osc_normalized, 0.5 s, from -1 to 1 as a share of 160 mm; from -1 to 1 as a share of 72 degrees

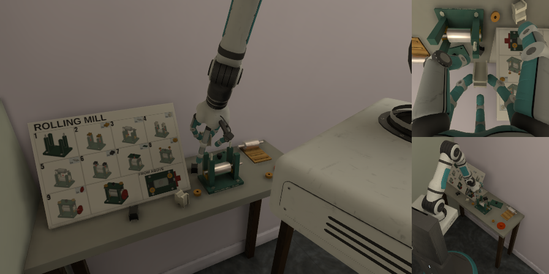R 579 -38 1008, 41 -10 -90, 85 39 35, 67, tips 0 -42 147, 94 -30 142, 12 15 147, -37 51 147, -18 -7 148. Base. Camera 45 405 1364, 68 -57 -46, -64 -77 0

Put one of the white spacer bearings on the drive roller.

[-0.008, -0.056, -0.259, 0.002, 0.015, -0.008, 0.34, 0.000, 0.000, 0.000, 0.000, 0.000, 0.000, 0.000, 0.000, 0.000, 0.000, 0.000, 0.000, 0.000, 0.000, 0.000, 0.000, 0.000, 0.000]
